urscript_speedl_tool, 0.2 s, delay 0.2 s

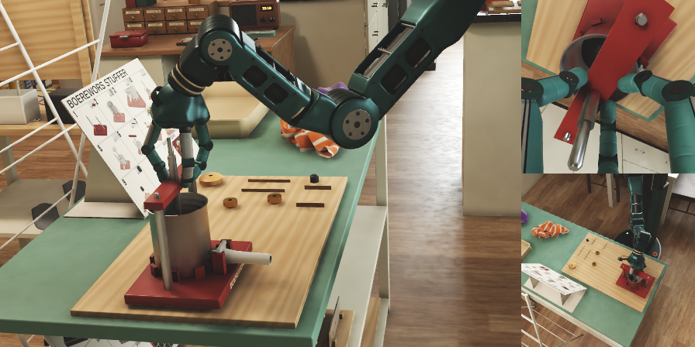R -164 431 1210, -7 100 -1, 97 6 -24, 32, tips 0 -32 153, 17 10 150, -18 10 150. Base. Camera 629, -3 34 94, 100 8 0

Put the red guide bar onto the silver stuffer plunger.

speedl(in_tool([-0.001, -0.003, 0.021, 0.00, 0.00, 0.00]), a=5)
rq_move(225)
set_thumb([0.000, 0.000, 0.000])
set_index([0.000, 0.000, 0.000])
set_middle([0.000, 0.000, 0.000])
set_base([0.000, 0.000, 0.00])
